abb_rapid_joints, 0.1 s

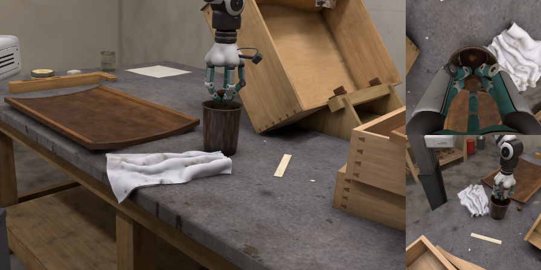R joints 53 55 69 0 55 -147, 462 -536 162, 0 -1 -100, -7 100 -1, 18, tips 0 -18 146, 17 -5 145, 10 14 145, -10 13 146, -16 -6 145. Torso joints 839. Camera -744 -503 449, 95 1 -32, 3 -100 4
MoveAbsJ [53.1,55.5,69.4,-0.2,54.8,-147.0], vmax, fine, tool0;
g_MoveTo 18.3;
Set_thumb [0.0,-18.0,146.2];
Set_index [16.6,-5.2,145.2];
Set_middle [10.2,13.7,145.2];
Set_ring [-9.7,13.2,145.9];
Set_little [-16.5,-5.5,145.2];
Set_torso [839.4];

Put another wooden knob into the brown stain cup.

MoveAbsJ [53.1,55.5,69.3,-0.2,54.8,-147.0], vmax, fine, tool0;
g_MoveTo 21.9;
Set_thumb [0.0,-20.0,146.2];
Set_index [18.7,-6.2,145.2];
Set_middle [11.2,15.7,145.2];
Set_ring [-10.7,15.2,145.9];
Set_little [-18.5,-6.5,145.2];
